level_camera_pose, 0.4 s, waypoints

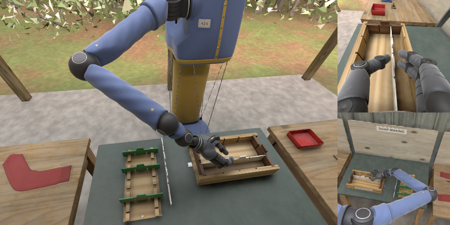R 287 680 388, 82 57 2, 4 -3 -100, 18, tips 0 -20 176, 15 20 178, -15 21 177. Base. Camera 1605, 1 71 70, 100 -2 0
R572670347582557502504497400018t500500500i500500500m500500500 B500500500

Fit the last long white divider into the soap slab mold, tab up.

R560662348575564484478500402028t500494500i500504500m500504500
